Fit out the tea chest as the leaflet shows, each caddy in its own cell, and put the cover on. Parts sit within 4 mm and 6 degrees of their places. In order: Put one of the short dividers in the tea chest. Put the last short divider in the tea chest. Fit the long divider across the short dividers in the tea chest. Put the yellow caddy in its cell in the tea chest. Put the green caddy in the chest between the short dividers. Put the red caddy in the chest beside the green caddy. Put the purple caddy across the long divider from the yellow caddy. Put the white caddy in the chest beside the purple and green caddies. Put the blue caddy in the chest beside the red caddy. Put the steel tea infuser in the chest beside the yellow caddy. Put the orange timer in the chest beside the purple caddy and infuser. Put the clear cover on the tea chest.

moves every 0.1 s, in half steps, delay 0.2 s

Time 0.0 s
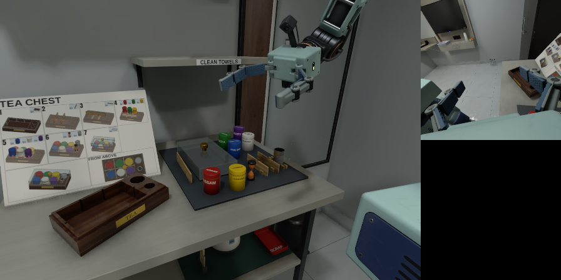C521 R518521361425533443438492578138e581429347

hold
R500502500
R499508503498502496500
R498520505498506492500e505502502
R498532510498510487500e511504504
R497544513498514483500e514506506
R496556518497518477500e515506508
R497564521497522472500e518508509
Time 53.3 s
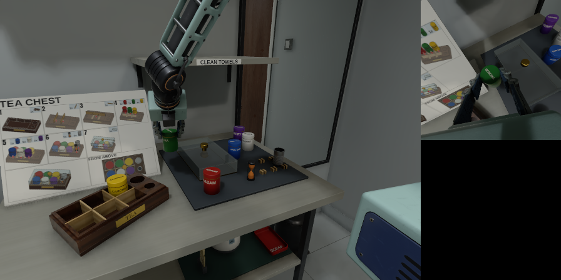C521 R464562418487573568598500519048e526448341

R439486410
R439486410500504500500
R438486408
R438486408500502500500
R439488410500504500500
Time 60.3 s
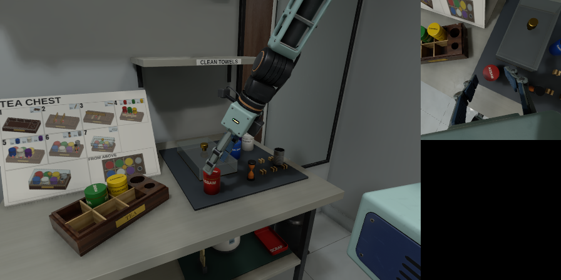C521 R505574392460589521547500588074e571436354

R496518502
hold
hold
R500500500500500500467
hold
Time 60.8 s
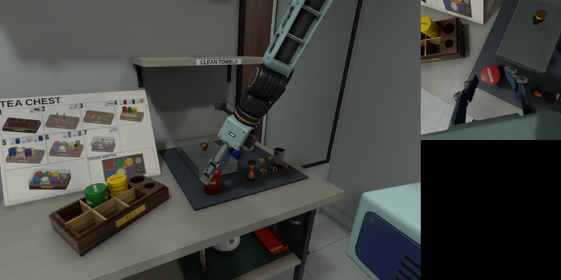C521 R503581392460589521547500588074e570442359

hold
hold
hold
hold
hold
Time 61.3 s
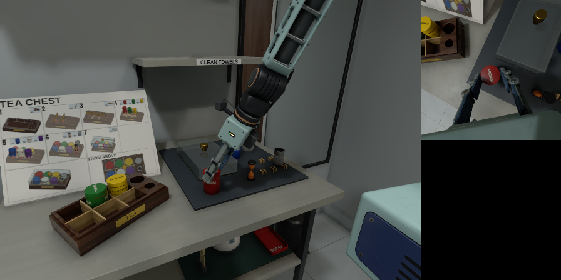C521 R503581392460589521547500589049e570442359

hold
R500500500500500500490
hold
hold
hold
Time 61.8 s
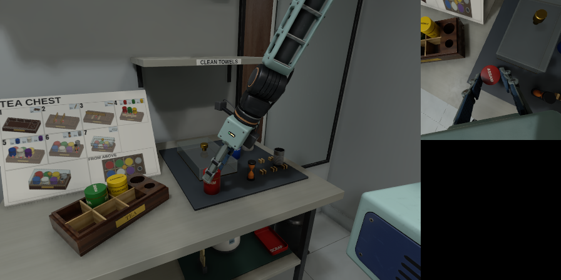C521 R503581392460589521547500589048e570442359

hold
R500478500
R500458500
R500446500
R500444500
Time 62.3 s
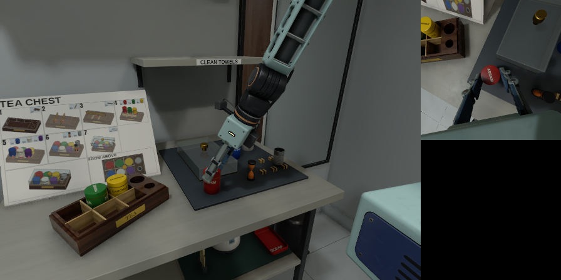C521 R503578392459589521547500588048e570438356

R500442500
R497442499
R492444497500496500500
R484444495500494500500
R459458485500486500500
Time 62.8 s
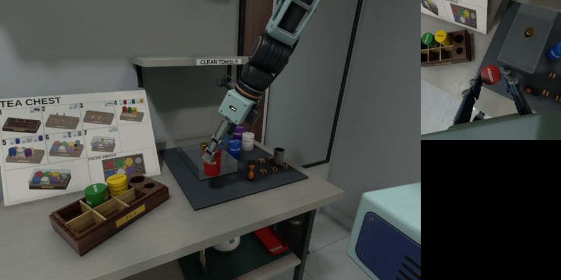C521 R503564392460589521547500589048e570429347

R432474471500478500500
R412488463500472500500
R404494461500468500500e459516507
R401498458500466500500e457522513
R398500457501466502500e455526513
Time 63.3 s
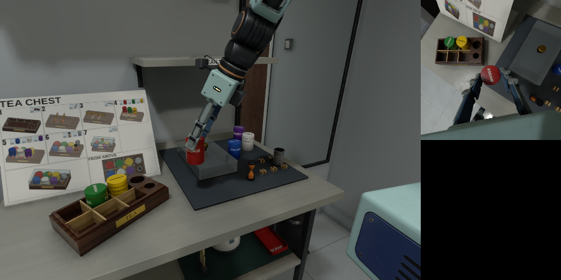C521 R487554386457589513529500596048e560426340

R400500456501466502500e451530513
R401500458501466502500
R399500459501466502500
R401500458501466502500
R398500457498466501500
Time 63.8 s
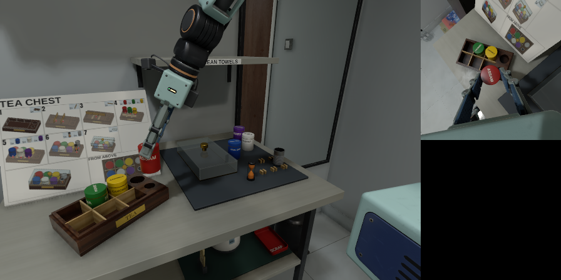C521 R460554374455589499497500600048e546434343

R398500457498466501500
R403502459501468502500
R411504460501470502500e445558505
R426514468501474502500
R441526476501480502500
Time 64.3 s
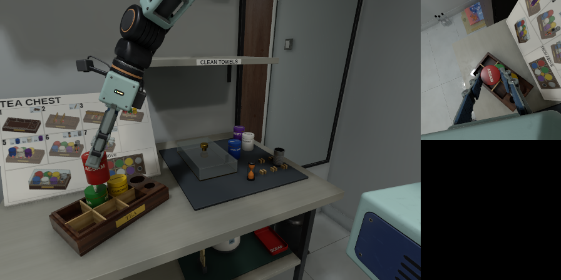C521 R435554364458589485468501595048e532445344

R467538487499490503500
R491546496
R501546502501500502500
R503538501
R500526500
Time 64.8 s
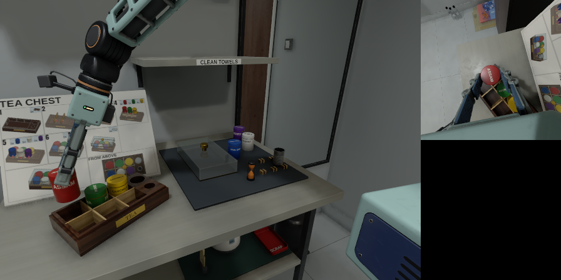C521 R423564358460589479455501589048e522460346

R500516500
R500506500
hold
hold
hold
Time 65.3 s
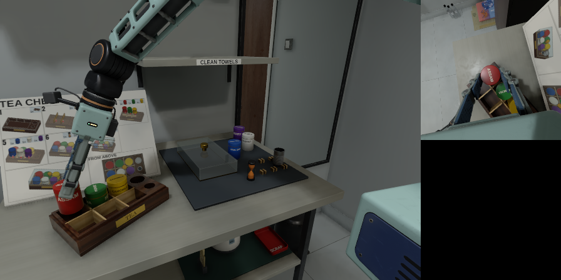C521 R423569358460589479455500589048e521462346

hold
R502508499
R502516499501500502500
R503526501
R503532501
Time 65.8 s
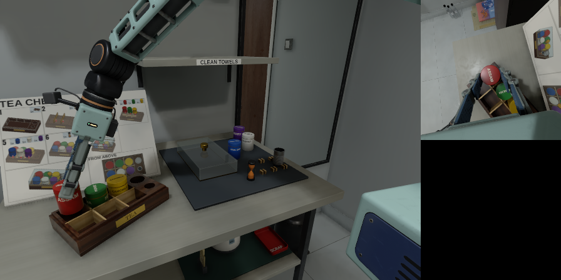C521 R423570358460589480455500589048e521462346

R500534500
R500534500
R500526500
R500516500
hold
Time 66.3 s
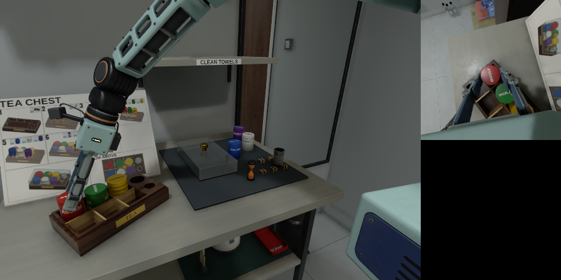C521 R423578358459589480455499589048e520467348

hold
R502504499500500500513
hold
hold
hold
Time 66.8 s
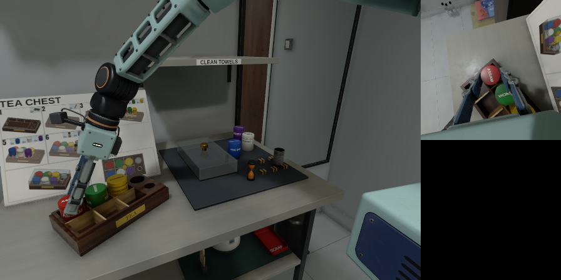C521 R423580358459589480455499589049e520468348

R503488501
R506468504
R514454511500502500500
R524452521500506500500
R538464539501512502500
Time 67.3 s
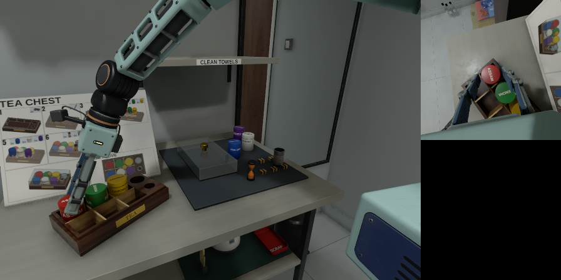C521 R424577359459589480455499589062e521466348

R552480559500518504500
R563492572501524506512
R569498580502526508500e564476535
R569500580504526507500e564482533
R572502580503528505500
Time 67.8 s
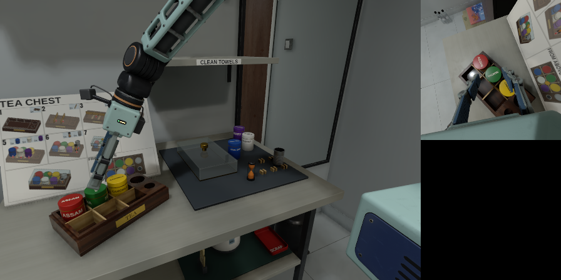C521 R435569371454588487467497595063e532455352

R570500581501528506500
R571498583501528506500
R570500581501528506500
R569500580502528508500
R572500582504528507500
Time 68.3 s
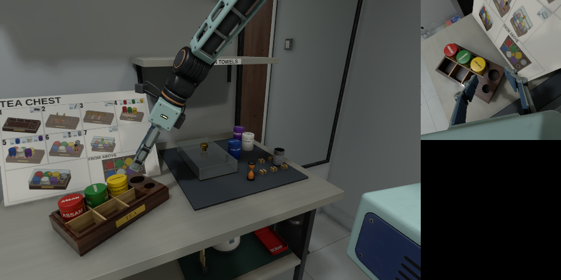C521 R454569393446584502493494600074e549451360

R572500580503528505500
R572500580503528505500
R570500581502528508500
R572500582502530508500
R570500581502528508500
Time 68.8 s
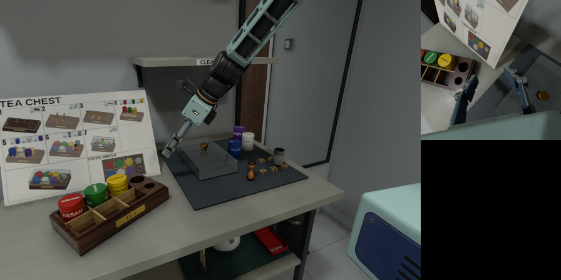C521 R474569415444581518520492598074e564452365

R570500581504528507500
R572500582504528507500
R571500579503528505500
R572500582503530505500
R570500581502528508500
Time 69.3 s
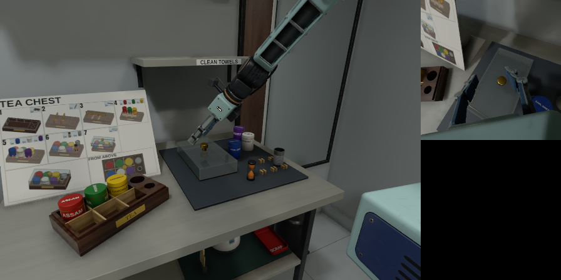C521 R493569437445576534545493589074e579456369

R572500582502528508500
R573500584504530507500
R569500580504528507500
R572500580504528507500
R574500581503528505500
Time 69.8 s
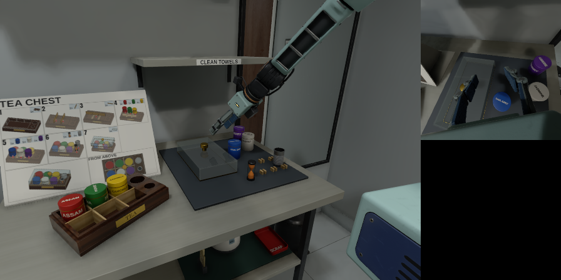C521 R513569459451572550568495573074e587461372

R568500578503528505500
R559500569503526505500
R548502556503520505500
R534504541502514504500
R520506526501510502500
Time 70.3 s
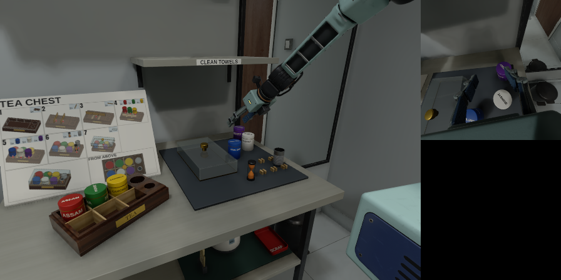C521 R532569480461568562584499554074e589468374

R505508511
R500508504
hold
hold
R497500499
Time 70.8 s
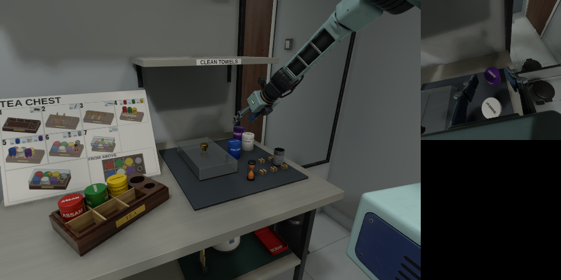C521 R537571487465567565588500547074e588472375

hold
hold
hold
R498514505
R494530510
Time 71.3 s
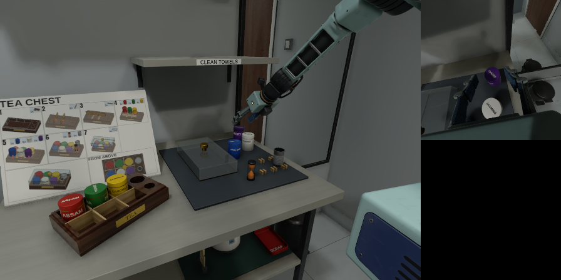C521 R536571487465567566588500547074e588472376

R491540513
R494538514
R496530511
R495522507
R496514506
